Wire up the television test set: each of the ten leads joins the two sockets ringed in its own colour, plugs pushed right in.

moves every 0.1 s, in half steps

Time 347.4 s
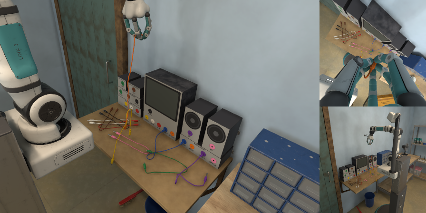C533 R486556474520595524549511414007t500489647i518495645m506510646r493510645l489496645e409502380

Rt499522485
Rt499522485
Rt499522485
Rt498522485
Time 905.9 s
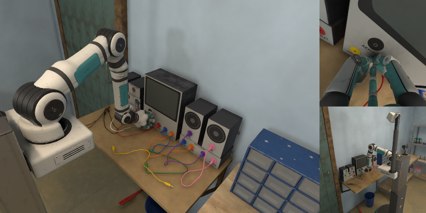C533 R500695513559553562558526423017t500484647i514495647m510513647r490514647l483494647e455562460

Ri501500500r498472485l515523485
Rl516523485
R503496503
Ri503500501
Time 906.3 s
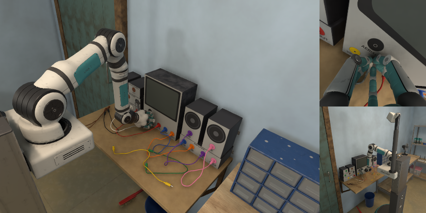C533 R500695513559553562558526423017t500484647i513496646m510513647r490515647l483494647e455562460

Rr498471484l516523484
Rl517523484
Ri504499501
hold
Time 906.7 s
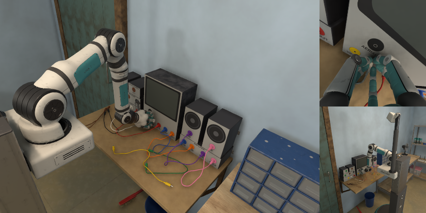C533 R500695513559553562558526423017t500484647i514496646m510513647r491514647l483494647e455562460

Rl517523483
Ri504499502r498470483l518524483
hold
Ri505499503
hold
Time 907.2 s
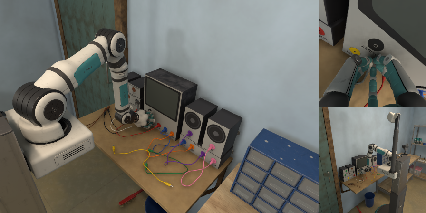C533 R500695513559553562558526423017t500484647i514496645m510513647r491514647l484494647e455562460

Rr498469482l518524482
Rl519524482
Ri506498503
Rr499469482
Rr499468481l519525481
Ri507498504
Rl520525481
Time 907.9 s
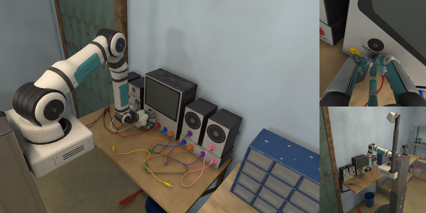C533 R500695513559552562558526423016t500484647i514496646m510513647r491514647l484494647e455562461

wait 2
Ri508497504r499467480l520525480
hold
Ri509497504l521525480
hold
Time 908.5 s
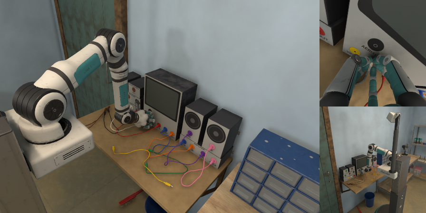C533 R500695513559552562558526423016t500484647i513496646m510513647r491514647l484494647e455562461

hold
Ri510497504r499466479l521526479
hold
Ri510496504
hold
Ri510496504l522526478
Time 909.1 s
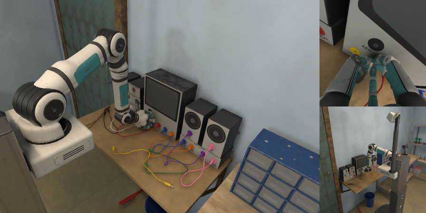C533 R500695513559552562558526423016t500484647i514496646m510513647r491514647l484494647e455562461

Rr499465478
Ri511496504l522527478
R503496500503500497500t500504500i500500502m498497500r499488495l507510495
R501496499506500494500t500505500i497501501m497496500r500496498l502504498
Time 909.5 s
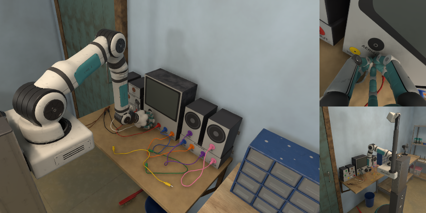C533 R500695513559551562558526423014t500486647i514496647m509512647r491514647l484494647e455562461

R499496499507500493500t500496500i505498501m502503500r498498498l499503498
R499498499509500492500t500490500i511496500m505507500r495501498l496502498
R499498496509500492500t500487499i517494499m507510499r492505498l491500498
R499496496509500495500t500489500i519494500m507510500r490507499l488499499
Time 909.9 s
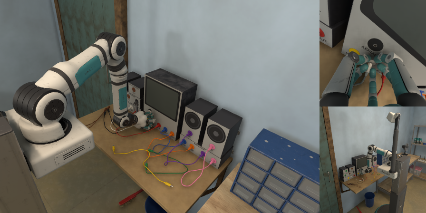C533 R499695513562544565560527425029t500477646i520493644m513518646r486518645l479494645e455566462

R499496496506500497500i518494501r491507500l488499500
R500494497i515495502r493506500l492498501
R500494497i512496502r499503501l499498501
R500494497i510497503r503500501l502498501
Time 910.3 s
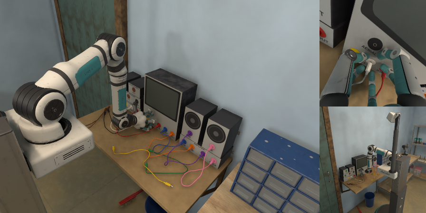C533 R499694512562542566560528425043t500472647i530490644m517523647r480524646l471492646e455567462

R499496496i508498504l503499501
R497500494r503499501
R497506494i505499504
R500512497i502499503
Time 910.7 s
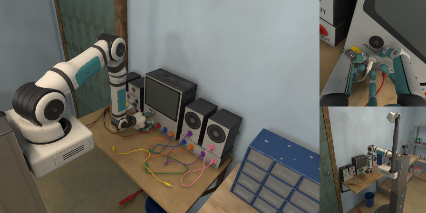C533 R498695511562542566560528425041t500472647i535489647m517523647r483523647l473491647e455567463

R501516499i499500502
R503518500i498500502
R503514497t500502500i497501500m498498500r501498500l502501500
R503508497i494502499
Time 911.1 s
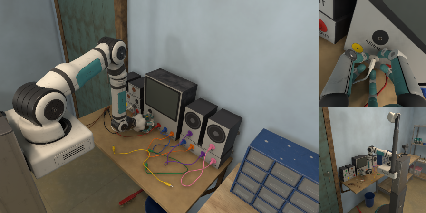C533 R498699511562542566560528425039t500473647i530490648m516522647r484523647l474491647e455571463

Rt500505500i492503499m497496500r503495500l504502500
R501500499l504501500
R501498499t500503499i495502498m498497499r503496499l504501499
Rt500511495i484505492m491487493r510487492l515505493
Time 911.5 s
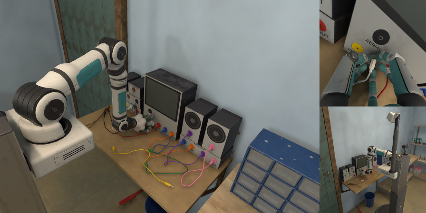C533 R498699512562542566560528425029t500477646i522493646m513519646r487518646l478493646e456571463

Rt500503500i497501500m499498500r502498500l502501500
Rt500502502i499500502m499499502r501499502l501501502
Rt500500502i502499503m501501503r496505503l499500503
Rt500504501i498501501m498498501l502501501
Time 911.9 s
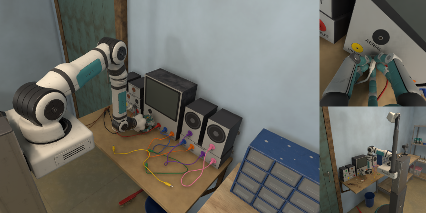C533 R498699512562542566560528425022t500482647i518494646m511515647r489516647l482494647e456571463

Rt500505500i496502500m497496500l505501500
Rt500505500i496502500m497496500l505501500
Rt500505500i495501500m497496500l505502500
Rt500505500i495501500m497496500l505502500
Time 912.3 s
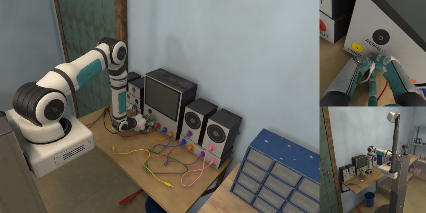C533 R498699512562542566560528425016t500488647i514496647m508511647r487518647l486495647e456571463

Rt500505500i495501500m500499500l501500500
Rt500500499i495502500l500500499
Ri494502500
Rt500510494i488504492m491488492r507490494l514505492
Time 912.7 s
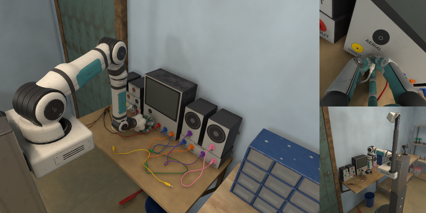C533 R498699512562542566560528425016t500488647i511497648m508511647r487518646l485495647e456571463

Rt500520489i476507482m484478483r514480486l527509483
Rt500526483i468510471m479471472r519474478l536511472
Rt500526481i467510470m479470470r518475477l536511470
hold
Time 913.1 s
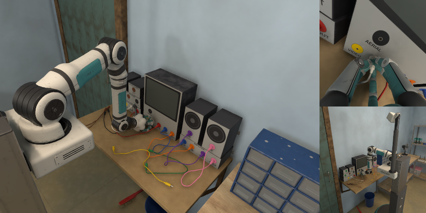C533 R498699512562542566560528425008t500492646i509498646m507510647r491514644l489496646e456571463

Ri468509471r517475478
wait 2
R503500500
R506500503
R510500507
R514500509
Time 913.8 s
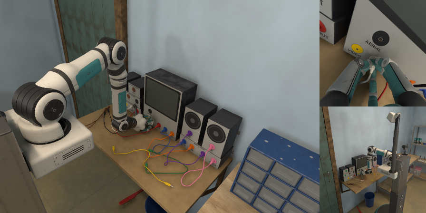C533 R499699512562542566560528425008t500492646i509499646m507509646r491514644l489496646e456571463

R514500512
R515500513
R515500513
R518500513
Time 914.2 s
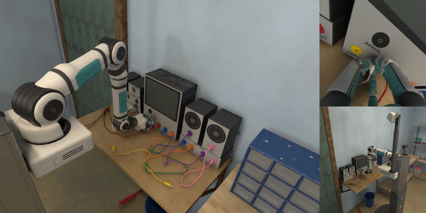C533 R499699513562542566560528425008t500492646i509499646m507509646r491514644l489496647e456571463

R520500515
hold
R517500514501500499500
hold
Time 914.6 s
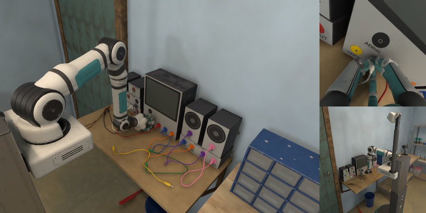C533 R499699513562542566561528425008t500492645i509499646m507510646r491514644l489496647e456571463

hold
R515500510
R511500506t500524482i469508472m480471471l534511471
R508500503t500514489i479505482m486480481r512482486l524508481
R507500502t500495498i500498495m498498495r502497497l503501494
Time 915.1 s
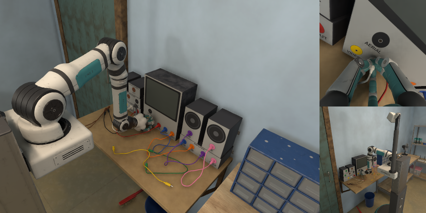C533 R499699513562542566561528425008t500492646i509499646m507509646r491514644l488496647e456571463

R506500500t500483501i515493501m508511500r494507502l487496500
R503498500t500480502i518493502m510514502r493510503l485496501
R499498496t500483502i517494503m510515503r492511504l484496502
R497494497i514496503m505507501r496505502l492498501
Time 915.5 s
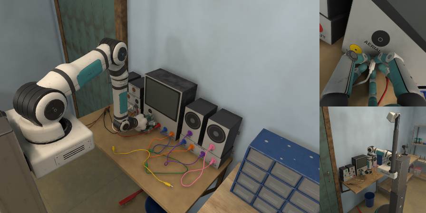C533 R500699513562542566560528425037t500473646i519493644m515521646r485521646l475492646e456572463

R497492497t500497500i512496503m501502500l498500500
R497490497t500501500i511496504r500499500
R496486493t500502500i510497504
R495478491500500500500
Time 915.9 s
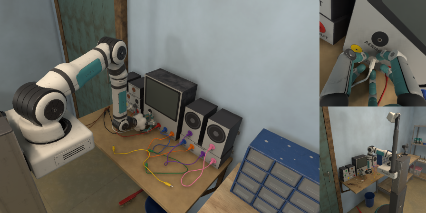C533 R499698512562542566560528425041t500471646i527491646m517523646r483523647l473491646e456570463

R490470487499500501500
R485462484497500503500t500501500i501500500m499499500r501499499l501500500
R473456481494500506500i496501499
R465454481491500508500t500507497i486504494m494492496r507491495l510503496
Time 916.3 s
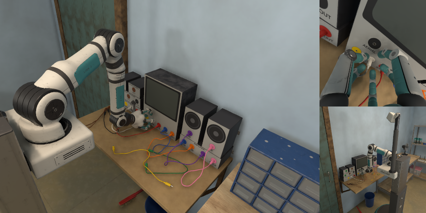C533 R495690509561545565560527425039t500472646i531490647m516522646r484522646l474492646e453561461

R468464484488500511500t500501500i497501499m500499500r501500500l501500500
R476478490488500511500t500500501i497501500m500500501r500501501
R487490496493500507500t500505498i491503497m495493497r504494497l508503497
Rt500499501i501500501m501501501r499502501l498500501
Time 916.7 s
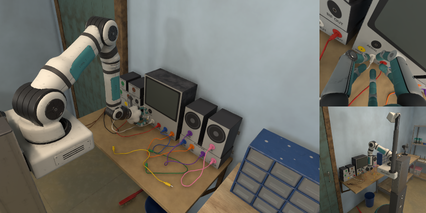C533 R489685507558554561558526423032t500476646i523492645m514519646r487519645l478493645e449550459

R500498497i501500501l498499501
hold
Ri502499501r498502501
hold
Rt500502500i499500500m499499500r500499500l501500500
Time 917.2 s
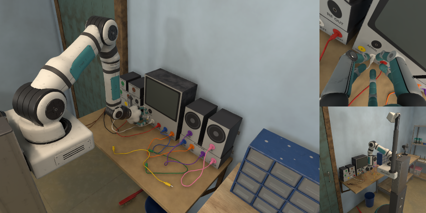C533 R489685507558554561558526423036t500474647i524492646m515521647r485521646l476492646e448550459

R499494493499498501500t500501500i499500500r499500500l500501500
R496488487496494504500t500507497i490503496m494492496r506492496l509503496
R491484473490486510500t500502500i499500500m499499500r500500501l500500501
R482486456481476515500r500500501l500500501
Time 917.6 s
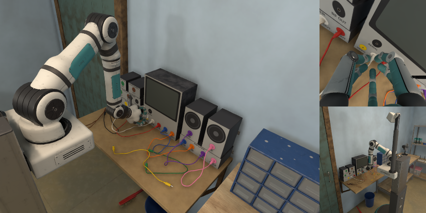C533 R488684504552559562561525425026t500479645i519494645m512516645r488517645l480494645e450546455

R474490439474470516500t500508497i490504495m493491495r506492495l510503495
R469496427469466516500t500500501i501500501m500501501r500500501l500500501
R465504423467462515500t500504498i495502498m497495498r504495498l506502498
R463508421466460513500t500495502i505498503m504505503r497504503l495498503
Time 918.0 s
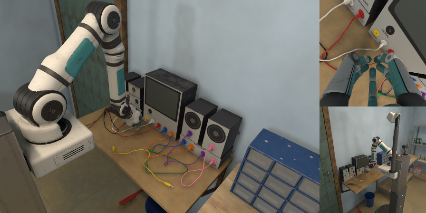C533 R481684490529577557576517438022t500481646i518494645m510514645r489515645l482494645e455535443

R465510423464460509500t500497501
R463512424465458506500
R462514426466458505500
R462516429466458505500
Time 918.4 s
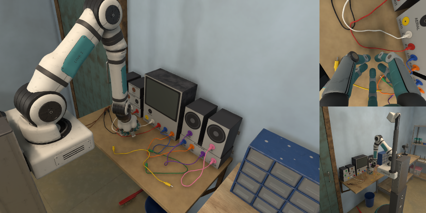C533 R472687473510591541592508461028t500478646i520493646m513518646r487518646l479493646e456529436

R458522430467458504500
R459526434469460502500
R460526444473468504500
R467522457480476502500
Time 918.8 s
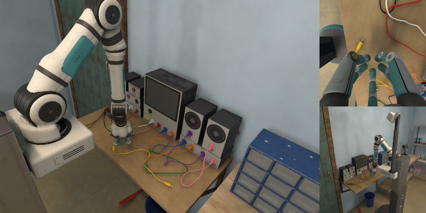C533 R463693459499598520599504488028t500478647i521493646m513518646r487518646l479493646e456530437

R478516471489486503500
R488508484494494503500
R495504491
hold
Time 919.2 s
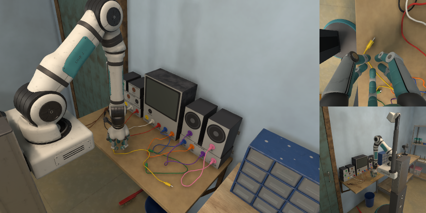C533 R460695455496599514600504495028t500478647i521493646m513518646r487518646l479493646e456532439

hold
hold
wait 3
R493500501
R484502507
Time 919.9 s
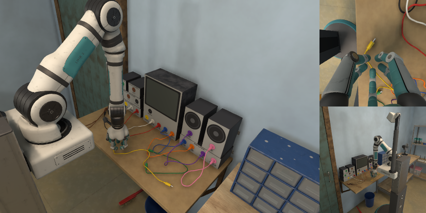C533 R459696455496599514600505495028t500478647i521493646m513518646r487518646l479493646e456532439

R480504511500502500500
R480508511
R480510511
R480512511500502500500
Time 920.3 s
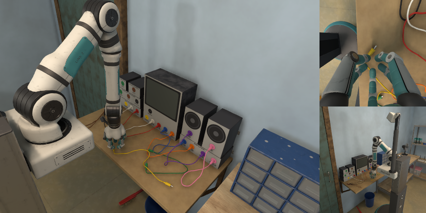C533 R454698458496599514600505494028t500478647i521493646m513518646r487518646l479493646e453534443

R481516510
R484518507
R490520504501500499500
R494524500
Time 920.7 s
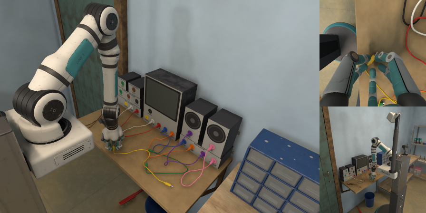C533 R451702460497599514600504493028t500478647i521493646m513518646r487518646l479493646e451538448

R496520499
R499516499
R500516497
R500514497
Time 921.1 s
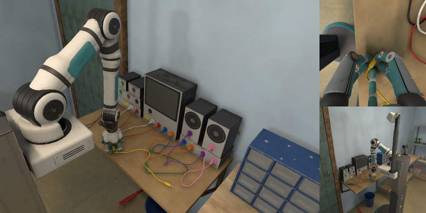C533 R451706460497599514600504493028t500478647i522493646m513518646r487518646l479493646e453542451

R500506497
R500504494
Rt500503500i500501500m498498500r502498500l503501500
Rt500505500i499500500m497496500r502497500l504502500
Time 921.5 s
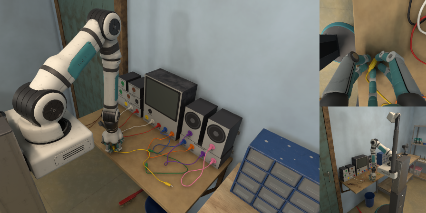C533 R451707460497599514600504493026t500479647i523493647m512517647r488517646l481493646e453543451

Rt500505500i499500500
Rt500505500i499500500m497496500r502496501l504502501
Rt500505500m497496500l503502501
Rt500505500m497496500r502496501l504502501
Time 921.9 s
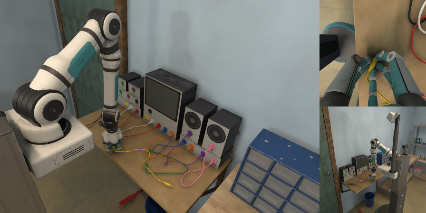C533 R451707460497599514600504493015t500486647i524493647m509512647r491514647l485494647e453543451

Rt500505500m497496500r503495500l499500500
Rt500501500r499499500
Rt500509495i486504494m493490493r507489493l513505493
Rt500517490i475508487m486481485r513480485l524509486
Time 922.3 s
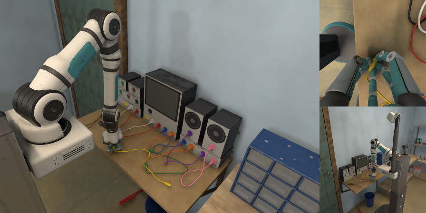C533 R451707460497599514600504493011t500487647i523493647m507510647r492513647l486495646e453543451

R499504499t500522485i468510480m482475477r518474478l531511478
hold
hold
Ri470509481
hold
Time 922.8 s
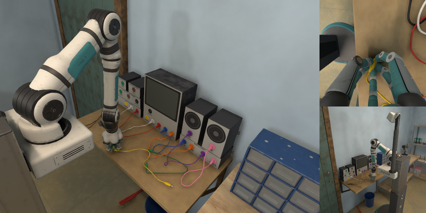C533 R451707460497599515600504493009t500489646i522494646m506511646r493512646l488495646e453543451

hold
R499500499496500499500
R494496503494500497500
R491490508489498494500
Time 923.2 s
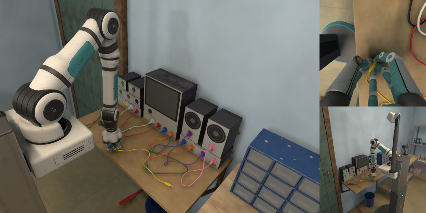C533 R450706461499599512600502493009t500489646i521495646m505511646r493512646l489495646e451542452

R487482515483498494500
R476474524483506497500
R465470530484512501500
R455472540492516500500
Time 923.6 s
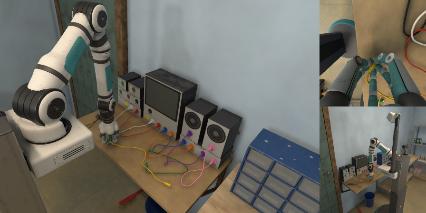C533 R444701467501600500599499488008t500489646i517496644m505511646r493511646l489495646e440538453

R447480548497518500500
R444488551500518500500
R444492554501518501500
R448496558501518501500
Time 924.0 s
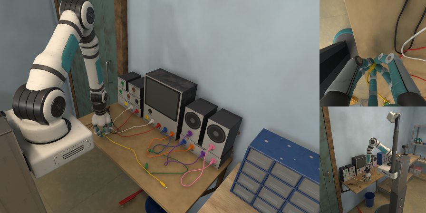C533 R432698479501600500596499474008t500489646i517496644m505511646r493511646l489494646e428536456

R452498560500516500500
R459496564500514500500
R465494570501512501500
R472494572
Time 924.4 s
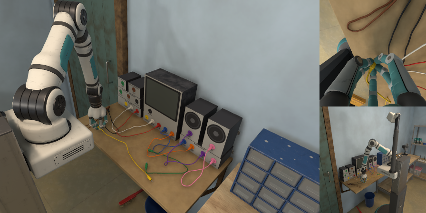C533 R423698495500600499593499464008t500489646i517496644m505511646r493511646l489494646e421539459

R477494569
R483494558
R489496544
R494496528503502500500
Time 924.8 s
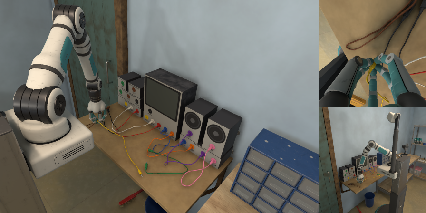C533 R419697507500600500593500464008t500489646i517496644m505511646r493511646l489494646e418543462

R497496511
R499498501
hold
hold
hold
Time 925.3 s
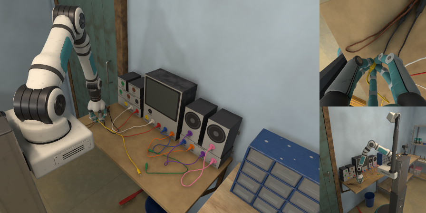C533 R419697508500600500593500463008t500489646i517496644m505511646r493511646l489495646e417543462

R501498501
R503496509500502500500
R504496524500510500500
R506496541500520500500
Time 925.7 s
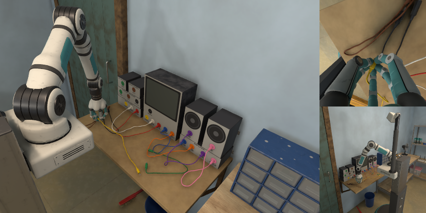C533 R419697512500600500591500458008t500489646i517496644m505511646r493511646l489494646e418544463

R510496551500534500500
R515498553500546500500
R519502548500550500500
R526506544501550499500
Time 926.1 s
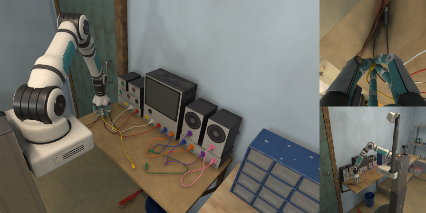C533 R423697524500600500572500430008t500489646i517496644m505511646r493511646l489494646e419550466

R533508543501550499500
R539512543500544500500
R544512543500530500500
R547510541501516499500
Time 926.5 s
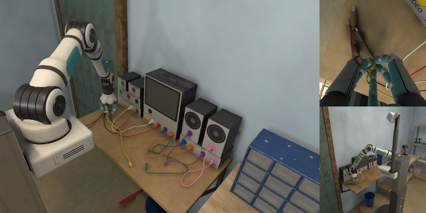C533 R432700535500600499549499413008t500489646i517496644m505511646r493511646l489494646e424558469

R542504532
R533498523
R521496513
R511498506
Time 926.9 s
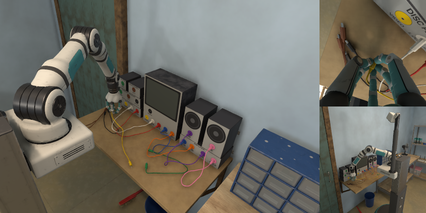C533 R438701540501600500548499412008t500489646i517496644m505511646r493511646l489494646e427563471

R503506500
R501512499
R500512497
R500510497
